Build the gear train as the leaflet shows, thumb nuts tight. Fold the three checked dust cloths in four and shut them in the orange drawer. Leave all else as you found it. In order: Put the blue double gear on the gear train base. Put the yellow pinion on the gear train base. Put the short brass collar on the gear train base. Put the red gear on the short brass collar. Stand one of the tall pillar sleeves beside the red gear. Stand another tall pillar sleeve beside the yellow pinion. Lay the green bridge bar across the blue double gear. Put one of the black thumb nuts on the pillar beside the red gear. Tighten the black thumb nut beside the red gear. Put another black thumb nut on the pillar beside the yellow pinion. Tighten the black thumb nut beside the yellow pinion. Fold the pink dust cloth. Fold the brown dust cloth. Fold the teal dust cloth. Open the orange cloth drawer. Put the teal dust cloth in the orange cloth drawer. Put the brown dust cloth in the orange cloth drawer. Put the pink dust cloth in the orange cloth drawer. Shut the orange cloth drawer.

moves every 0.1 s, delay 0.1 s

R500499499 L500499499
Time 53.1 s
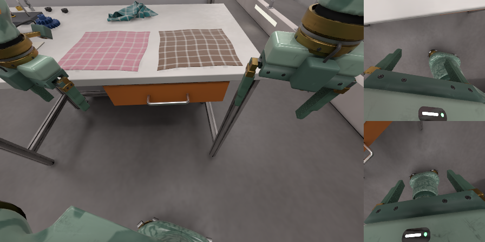C555 R548555290500600500596500472110e610504253 L425572308499600500596501472110e377502256 E516555

E510490
E532465
L500500500 E560435
R500500500 E581413
E583412
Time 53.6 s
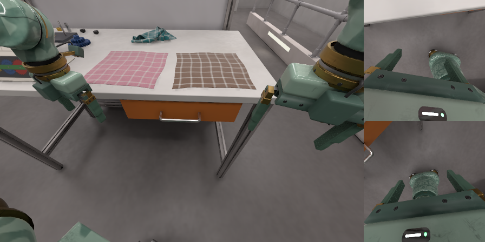C543 R559560278500600500589500455110e613509230 L442577319499600500589501454110e385506278 E527544

E563432
hold
hold
hold
hold
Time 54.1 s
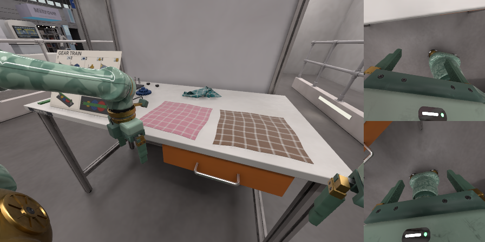C530 R569566264500600500577500436110e612515206 L463583329499600500577501436110e399512301 E540530

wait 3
R499498499 L499498499
R499495499e499496499 L499495499e501491497
R499491499e497492498 L499491499e503482496
R499487499e496487496 L500487499e504477496
R499484498e495484495 L500484499e503476496
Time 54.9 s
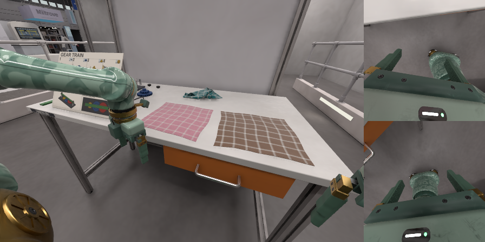C530 R570565265500600500577500436110e611514206 L464582330499600500577501436110e401508301 E540530

R500481499501500499500e494481495 L499481499501500499500e502474495
R500477499e493478494 L499477499e502471495
R499474499e491475494 L499474499e503469496
R499472499e491473494 L500471499e504469495
R500475500e492476495 L500474499e503472496
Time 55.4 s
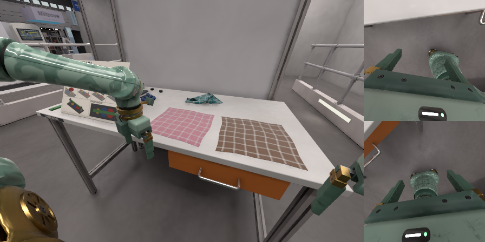C530 R574565270501600501577500436110e611513208 L468582335500600501577501436110e406504303 E540530

R500477499e492477495 L500477499e502474497
R500478499e492477495 L500478500e502476498
R500480499e493479496 L500479500e502477498
R500480499e493479496 L499479499e501477498
R500478500e493477496 L500478499e501476498
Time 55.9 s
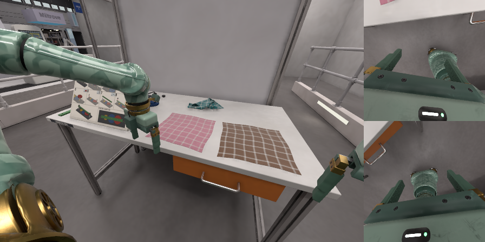C530 R578565274501600501577500436110e612513210 L472582339500600501577501436110e411502307 E540530

R499476500e492476496 L500476499e502474498
R499477499e492476496 L500477500e502474497
R500478499e493477496 L500478500e502476497
R500479499e494479497 L499479500e501478498
R501478500e493478497 L500477500e501476498
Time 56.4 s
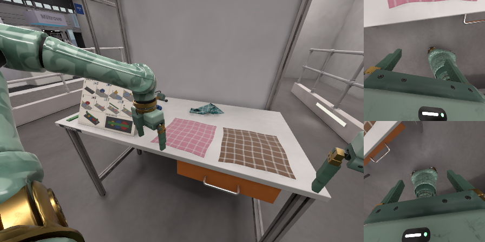C530 R582565279501600501577500436110e612513213 L476582344500600501577501436110e416502310 E540530

R500478500e493477497 L500478499e502475498
R500477500e493477497 L500477499e502475498
R500476500e493476497 L500476500e502475497
R500477500e493477497 L500477500e502476498
R500478499e493477498 L500478499e502476498
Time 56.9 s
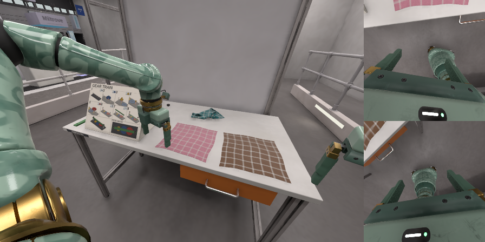C530 R585565284501600501577500436110e611513216 L480582349500600501577501436110e421501313 E540530

R500477499e493477498 L500477499e502476498
R500476499e493476498 L500476500e502476497
R500479499e494478499 L500478500e502478498
R500479500e494479499 L500479500e502478498
R500480500e495480499 L500480500e502479499
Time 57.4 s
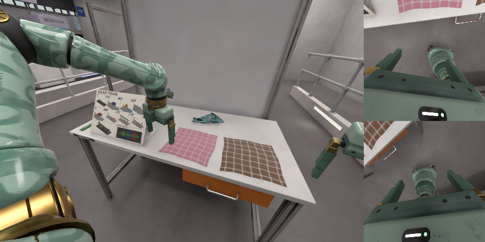C530 R589566287501600501577500436110e611513218 L483583352500600501577501436110e426500316 E540530

R500480500500500500500e495479499 L500480499499500500500e502479499
R500480499e495479499 L500479499e502478499
R500479499e495478499 L500478500e502477498
R500478500e495478499 L500478500e501478498
R500477500500500500500e494478500 L500478499e501478498
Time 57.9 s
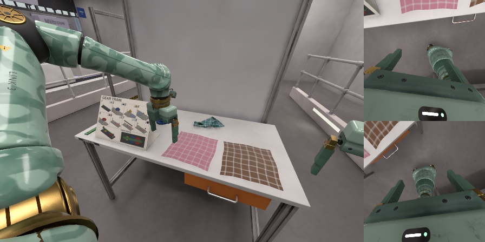C530 R591567290501600500577500436110e611513221 L486583356500600500577500436110e429500318 E540530

R500478500e495478500 L500478500e501478498
R500479500e495478499 L500478500e501478498
R500480499e496480499 L500480500e502479499
R500481499e497481500 L500481500e502480499
R501484500500500500500e497482500 L500484500e501481500
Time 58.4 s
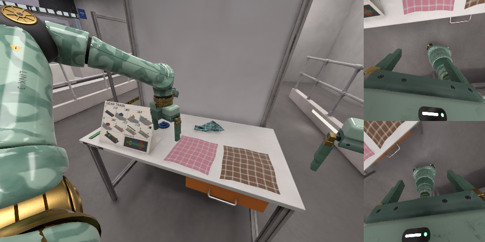C530 R593567293500600500577500436110e611513223 L488584358500600500577500436110e432500320 E540530

R500488500e498484501 L500487499e501484501
R500491500e499489500 L500491499e501489501
L500495500e501494500
Le501498500
hold
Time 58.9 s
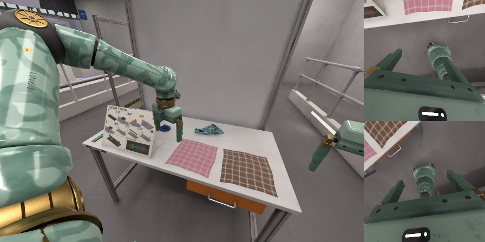C530 R595569294500600500577500436110e611515224 L489586360500600500577500436110e434502322 E540530

hold
L499499499
hold
E507503
E529513
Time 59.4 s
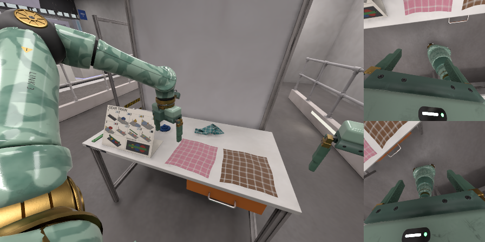C530 R595569294500600500577500436110e611515223 L489586360500600500576500435110e434502322 E540530

E561528
E595544
E619554
E626557
E614552
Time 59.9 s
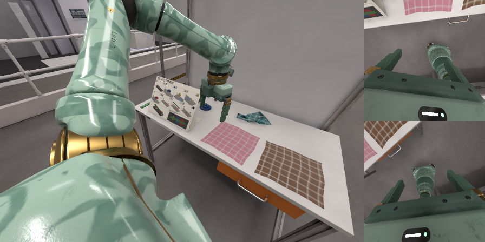C542 R616564247500600500540500408110e599510176 L551581353500600500539500408110e485497344 E567542

E586539
hold
hold
hold
hold
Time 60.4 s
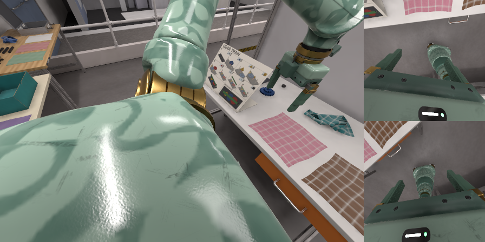C550 R618561214500600500511500401110e581507152 L587577335500600500511500401110e521494346 E584550

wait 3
E496500
E480497
E453492
E421486
E390480
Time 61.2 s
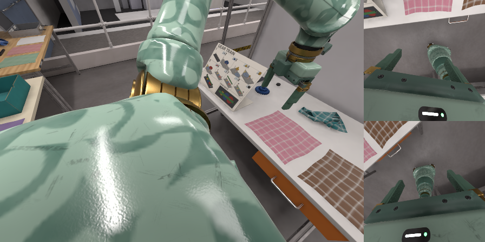C549 R618561226500600500522500402110e588507160 L575578342500600500521500402110e508494347 E578549

E365476
E347473
E339471
E340471
E351473
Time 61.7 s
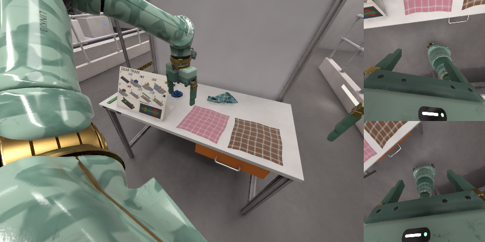C541 R589564302500600500582500442110e611510233 L479581359500600500581500442110e427497317 E536541

E371477
E398482
E432488
hold
hold
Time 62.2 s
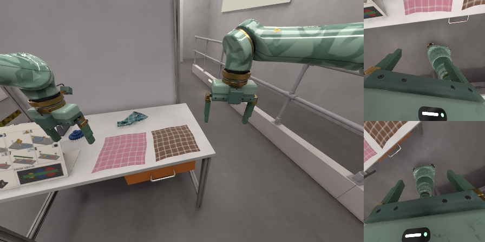C535 R532567336500600500600500498110e589513290 L409583321500600500600500497110e389500258 E502535

hold
hold
hold
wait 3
B500502500
B499504500
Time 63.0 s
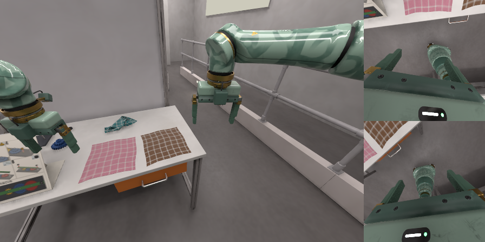C535 R529567336500600500600500501110e587513293 L406583318499600500600501500110e388500254 E500535

B498506500
R499499499 B498507499
B497509499
B497511499
B496513499
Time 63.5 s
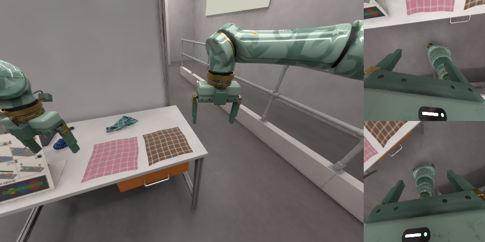C535 R529567336500600500600500501110e587513293 L406583318499600500600501500110e388500254 E500535

B496515499
B495517499
B495519499
B494521499
B494523498
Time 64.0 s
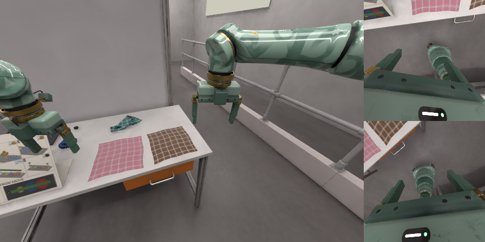C535 R529567336500600500600500501110e587513293 L406583318499600500600501500110e388500254 E500535

B493524498
B493526498
B492528498
B492530498
B491531498
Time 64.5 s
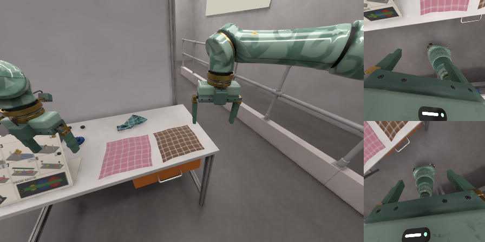C535 R529567336500600500600500501110e587513293 L406583318499600500600501500110e388500254 E500535

B491532498
B491534498
B490535498
B490537498
B489538497
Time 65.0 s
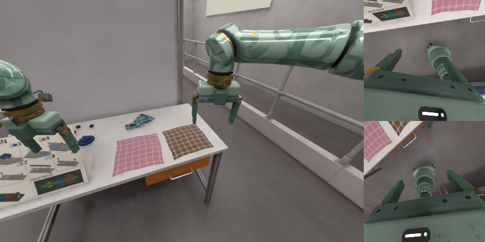C535 R529567336500600500600500501110e587513293 L406583318500600500600500500110e388500254 E500535

B489540497
B489541497
B489542497
B488543497
B487544497
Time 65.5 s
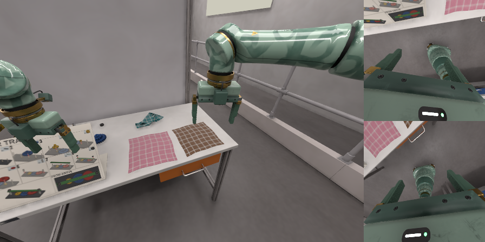C535 R529567336500600500600500501110e587513293 L406584318500600500600500500110e388500254 E500535

B487545497
B487546497
B487547497
B487548497
B487548497
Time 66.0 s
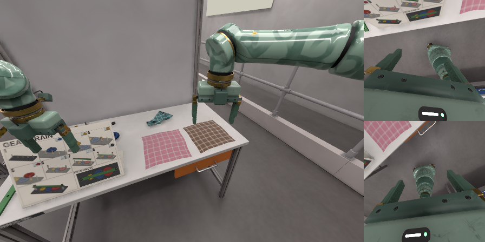C535 R529567336500600500600500501110e587513293 L406583318500600500600500500110e388500254 E500535

B487549497
B486550497
B486550496
B486550496
B486551497
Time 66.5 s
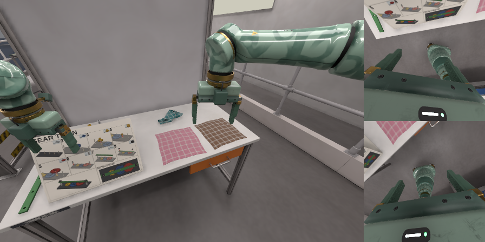C535 R529567336500600500600500501110e587513293 L406584318500600500600500500110e388500254 E500535

B486552497
B486552497
B485552496
B485552496
B486551496
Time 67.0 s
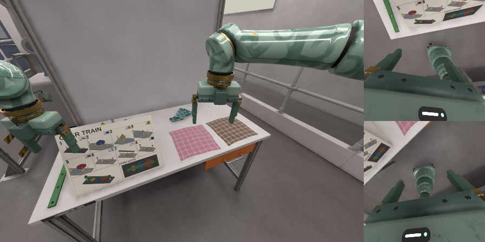C535 R529567336500600500600500501110e587513293 L406584318500600500600500500110e388500254 E500535

B486551497
B486552497
B486552497
B486551496
B486550496
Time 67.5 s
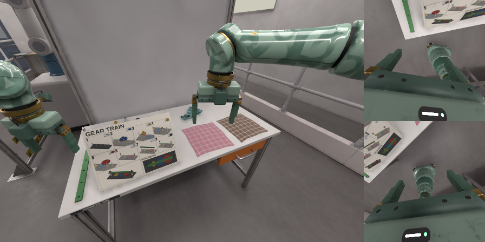C535 R529567336500600500600500501110e587513293 L406584318500600500600500500110e388500254 E500535

B486550497
B486550497
B486549497
B487548497
B487548497
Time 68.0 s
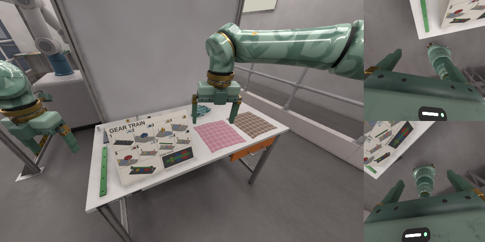C535 R529567336500600500600500501110e587513293 L406584318500600500600500500110e388500254 E500535

B487547497
B487546497
B488545497
B488544497
B488543497
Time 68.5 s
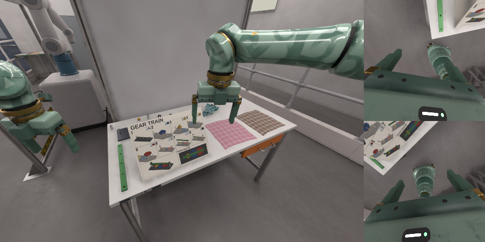C535 R529567336500600500600500501110e587513293 L406584318500600500600500500110e388500254 E500535

B488542497
B489540497
B489539497
B489538497
B490537498
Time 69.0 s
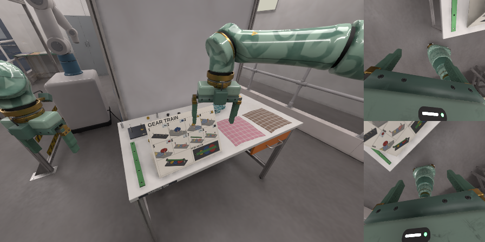C535 R529567336500600500600500501110e587513293 L406584318500600500600500500110e388500254 E500535

B490535498
B491534498
B491533498
B491531498
B492529498
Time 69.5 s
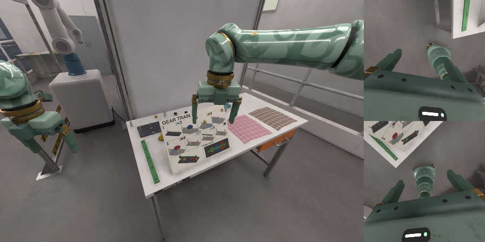C535 R529567336500600500600500501110e587513293 L406584318500600500600500500110e388500254 E500535

B493527498
B493526498
B493524498
B494523498
B494521499
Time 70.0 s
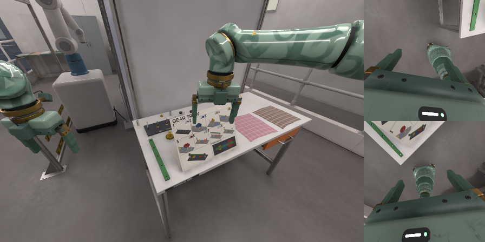C535 R529567336500600500600500501110e587513293 L406584318500600500600500500110e388500254 E500535

B495519499
B495517499
B496515499
B496513499
B497511499
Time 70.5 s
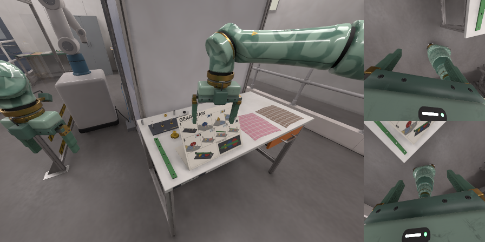C535 R529567336500600500600500501110e587513293 L406584318500600500600500500110e388500254 E500535

B497509499
B498507500
B499505500
B499504500
hold
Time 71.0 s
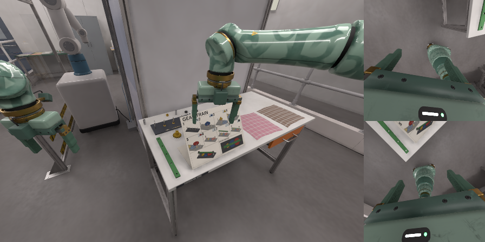C535 R529567336500600500600500501110e587513293 L406584318500600500600500500110e388500254 E500535

hold
hold
hold
hold
hold
R515499491500508500460
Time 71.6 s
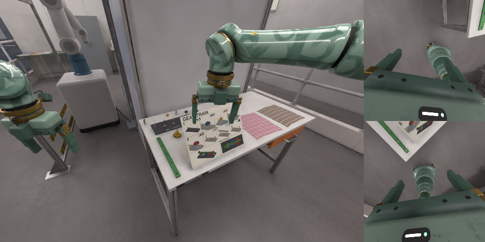C535 R529567336500600500600500501110e587513293 L406584318500600500600500500110e388500254 E500535

R530500484500516500460
R539500480500520500460
R538500480500520500473
R537499480500520500500
R536499480499520500500
